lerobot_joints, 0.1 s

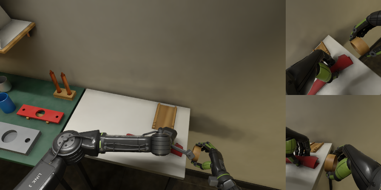R joints 50 75 -67 106 -134 7 -105, 545 -272 861, 37 65 -67, 92 -15 36, 56, tips 14 11 124, 21 82 126, 4 82 126, -13 75 121, -27 77 109. L joints 87 -6 -87 71 51 -78 71, 545 -147 865, 0 0 -100, -99 16 0, 15, tips 15 -26 124, 21 -57 125, 4 -56 125, -12 -51 122, -27 -53 110. Torso joints 313. Base. Camera 127 -118 1666, 63 14 -76, 26 -97 3
{"right_j1.pos": 49.8, "right_j2.pos": 74.6, "right_j3.pos": -66.5, "right_j4.pos": 105.9, "right_j5.pos": -134.3, "right_j6.pos": 7.3, "right_j7.pos": -105.4, "right_grip.pos": 59, "right_thumb_x.pos": 14.2, "right_thumb_y.pos": 10.7, "right_thumb_z.pos": 124.3, "right_index_x.pos": 20.9, "right_index_y.pos": 82.3, "right_index_z.pos": 125.5, "right_middle_x.pos": 4.0, "right_middle_y.pos": 81.9, "right_middle_z.pos": 125.5, "right_ring_x.pos": -12.8, "right_ring_y.pos": 75.3, "right_ring_z.pos": 121.5, "right_little_x.pos": -27.3, "right_little_y.pos": 76.8, "right_little_z.pos": 109.2, "left_j1.pos": 86.6, "left_j2.pos": -5.8, "left_j3.pos": -87.3, "left_j4.pos": 70.6, "left_j5.pos": 51.1, "left_j6.pos": -77.6, "left_j7.pos": 70.5, "left_grip.pos": 16, "left_thumb_x.pos": 15.5, "left_thumb_y.pos": -26.3, "left_thumb_z.pos": 124.3, "left_index_x.pos": 20.7, "left_index_y.pos": -57.3, "left_index_z.pos": 125.2, "left_middle_x.pos": 4.4, "left_middle_y.pos": -55.8, "left_middle_z.pos": 124.8, "left_ring_x.pos": -12.4, "left_ring_y.pos": -51.4, "left_ring_z.pos": 122.0, "left_little_x.pos": -27.4, "left_little_y.pos": -53.1, "left_little_z.pos": 109.5, "t1.pos": 313.2, "forward.pos": 0.0, "left.pos": 0.0, "turn_left.pos": 0.0}

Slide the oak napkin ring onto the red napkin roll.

{"right_j1.pos": 49.8, "right_j2.pos": 74.6, "right_j3.pos": -66.5, "right_j4.pos": 105.9, "right_j5.pos": -134.3, "right_j6.pos": 7.4, "right_j7.pos": -105.4, "right_grip.pos": 43, "right_thumb_x.pos": 16.2, "right_thumb_y.pos": 33.7, "right_thumb_z.pos": 121.3, "right_index_x.pos": 20.2, "right_index_y.pos": 68.8, "right_index_z.pos": 124.3, "right_middle_x.pos": 4.7, "right_middle_y.pos": 72.4, "right_middle_z.pos": 123.8, "right_ring_x.pos": -12.8, "right_ring_y.pos": 75.1, "right_ring_z.pos": 121.4, "right_little_x.pos": -27.2, "right_little_y.pos": 76.7, "right_little_z.pos": 109.2, "left_j1.pos": 86.6, "left_j2.pos": -5.8, "left_j3.pos": -87.3, "left_j4.pos": 70.6, "left_j5.pos": 51.1, "left_j6.pos": -77.6, "left_j7.pos": 70.5, "left_grip.pos": 14, "left_thumb_x.pos": 15.3, "left_thumb_y.pos": -29.1, "left_thumb_z.pos": 123.9, "left_index_x.pos": 20.7, "left_index_y.pos": -57.2, "left_index_z.pos": 124.3, "left_middle_x.pos": 4.4, "left_middle_y.pos": -55.7, "left_middle_z.pos": 124.8, "left_ring_x.pos": -12.2, "left_ring_y.pos": -51.0, "left_ring_z.pos": 121.4, "left_little_x.pos": -27.3, "left_little_y.pos": -53.1, "left_little_z.pos": 109.5, "t1.pos": 313.2, "forward.pos": 0.1, "left.pos": 0.0, "turn_left.pos": 0.0}
